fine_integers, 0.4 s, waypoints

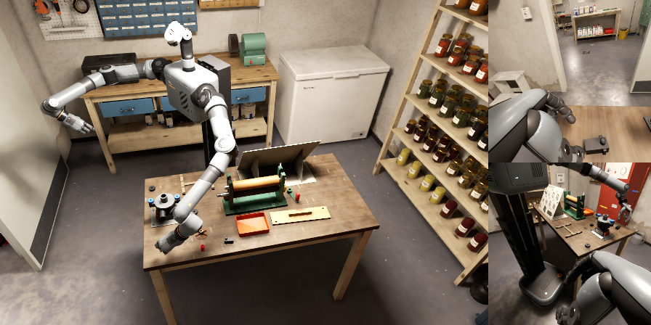R 531 -326 241, -50 -23 -83, -22 97 -14, 19, tips 17 22 123, 26 71 125, 6 44 75, -13 40 66. L 574 490 70, -10 -43 -90, -99 7 8, 22, tips 17 -19 124, 26 -73 125, 6 -43 75, -13 -40 67. Base. Camera 880 1323 1288, -51 -55 -66, -74 67 1
53111,-32582,24051,2304,-25645,2646,1922,1692,2156,12310,2569,7099,12532,560,4357,7492,-1309,3998,6623,57404,48985,6998,18813,-19918,3483,2238,1703,-1943,12375,2590,-7317,12517,560,-4346,7501,-1308,-4001,6675,0,0,0

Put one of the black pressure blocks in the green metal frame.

53083,-32557,24065,2303,-25637,2651,1935,1684,2165,12310,2591,7094,12535,560,4359,7502,-1317,3997,6632,56365,46812,1806,19091,-19777,3581,2247,1696,-1977,12328,2584,-7301,12478,560,-4337,7500,-1298,-4002,6666,1,0,5
